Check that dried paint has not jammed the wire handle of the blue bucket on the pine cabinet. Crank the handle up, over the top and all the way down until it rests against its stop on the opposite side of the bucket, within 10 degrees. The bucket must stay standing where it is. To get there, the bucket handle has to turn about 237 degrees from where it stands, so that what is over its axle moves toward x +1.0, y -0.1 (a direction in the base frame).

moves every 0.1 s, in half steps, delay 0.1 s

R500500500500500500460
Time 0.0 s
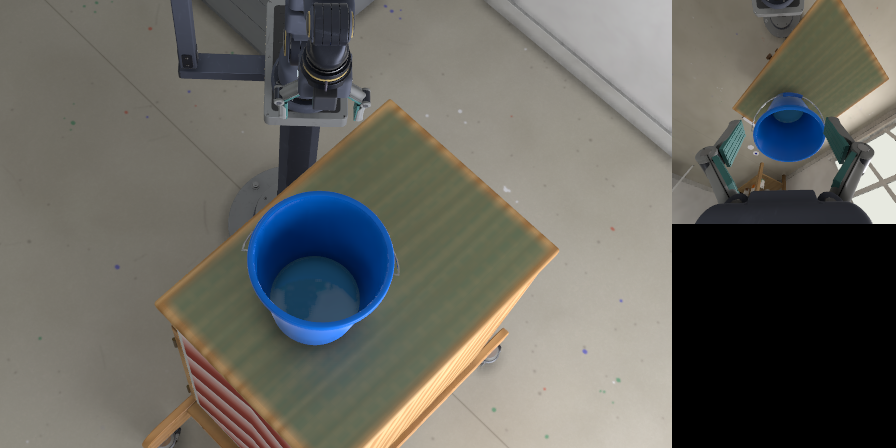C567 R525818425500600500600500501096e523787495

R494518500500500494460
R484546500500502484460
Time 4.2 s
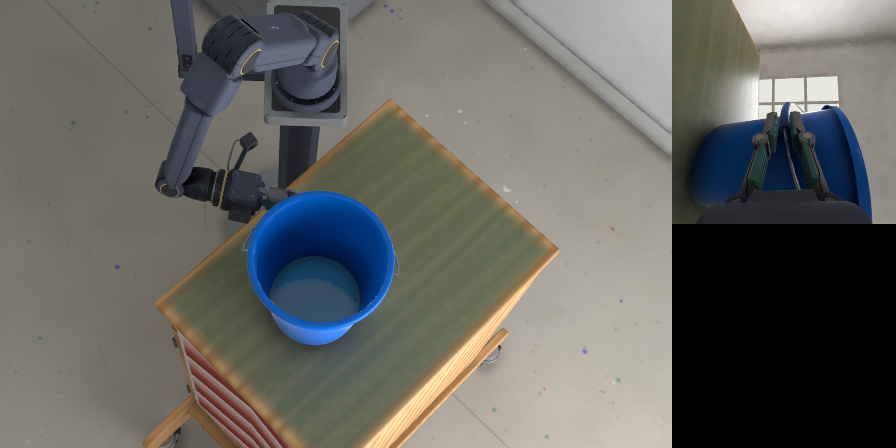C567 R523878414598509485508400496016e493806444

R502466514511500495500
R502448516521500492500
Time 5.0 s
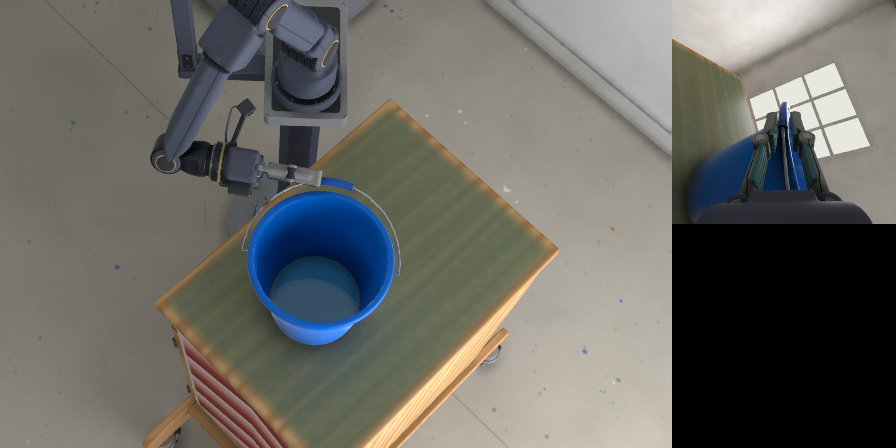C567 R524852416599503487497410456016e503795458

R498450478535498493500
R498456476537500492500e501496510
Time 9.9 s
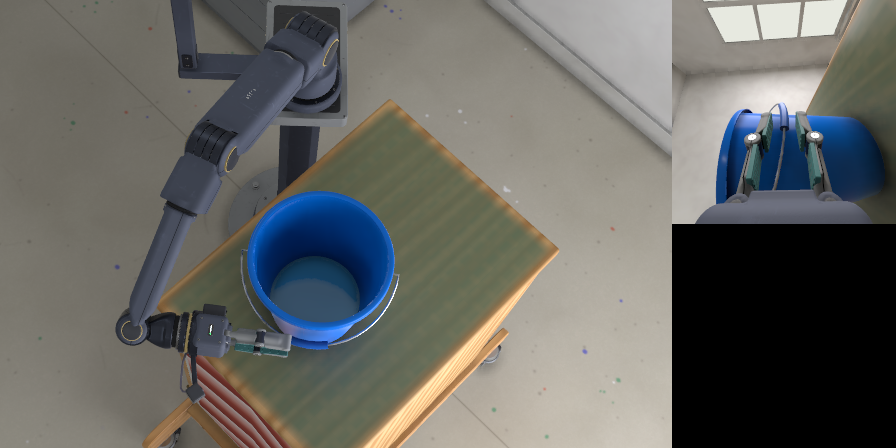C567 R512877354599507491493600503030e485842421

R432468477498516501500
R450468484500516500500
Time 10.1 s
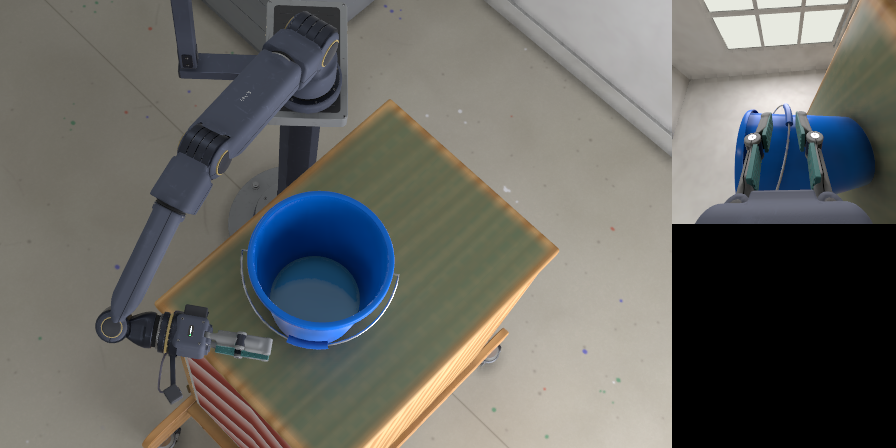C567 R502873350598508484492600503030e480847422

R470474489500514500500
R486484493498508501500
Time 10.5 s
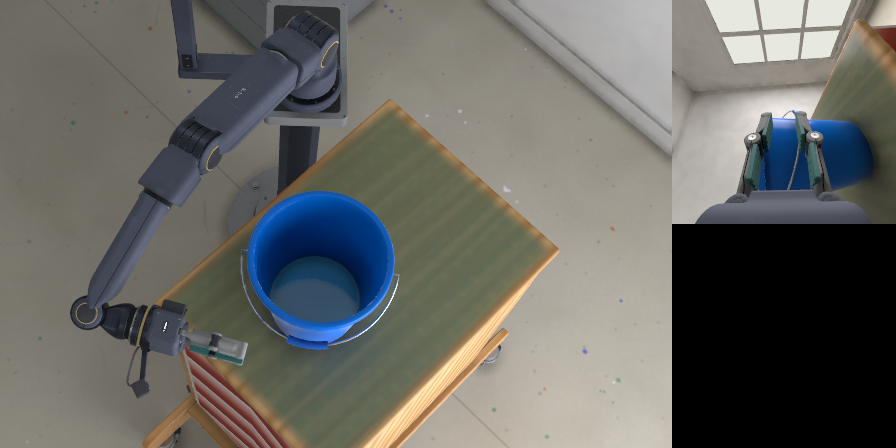C567 R496868349597508477492600503030e479845424

R500500500
hold
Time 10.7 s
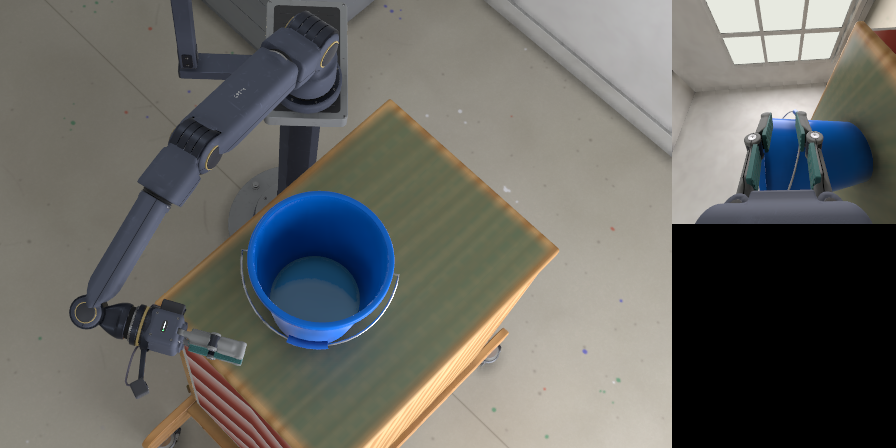C567 R496868348597508476492600503030e478845424

hold
hold
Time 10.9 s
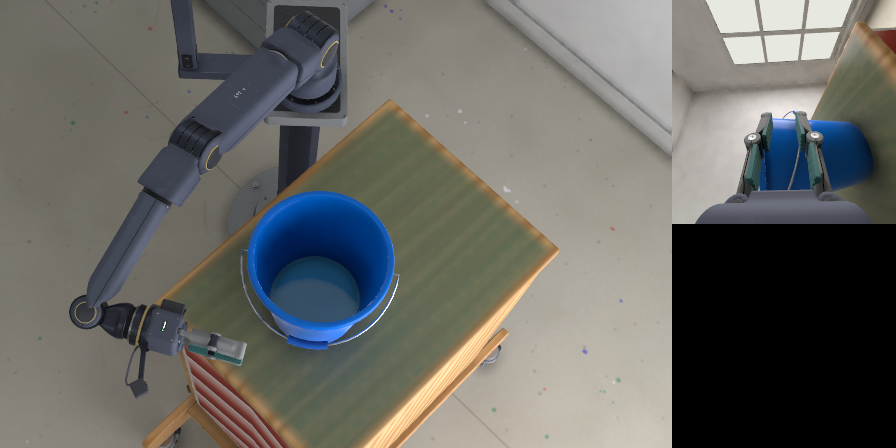C567 R496868348597508476493600503030e478845424

hold
hold
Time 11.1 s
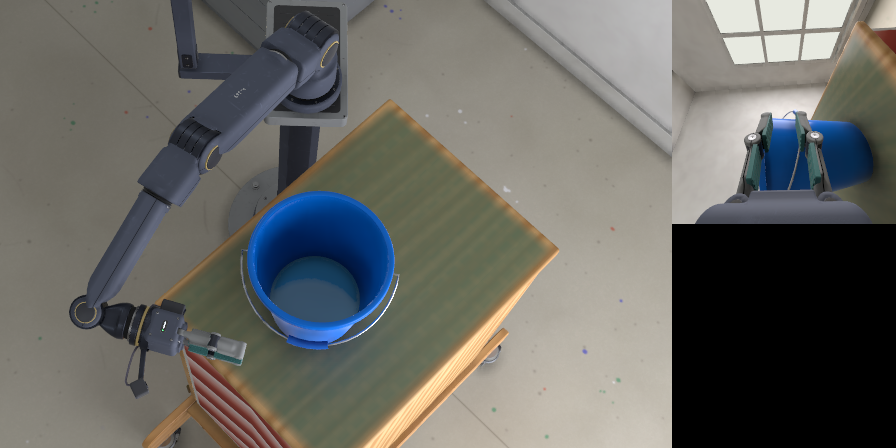C567 R496868348597508476493600503030e478845424

hold
hold
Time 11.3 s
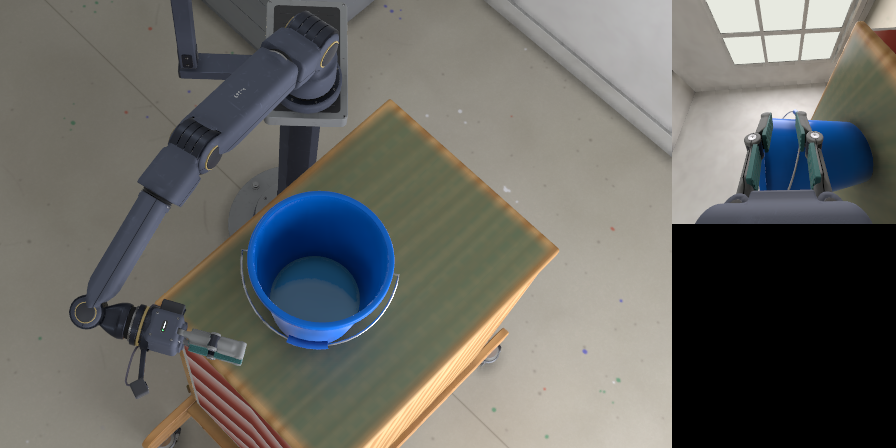C567 R496868348597508476493600503030e478845424

done
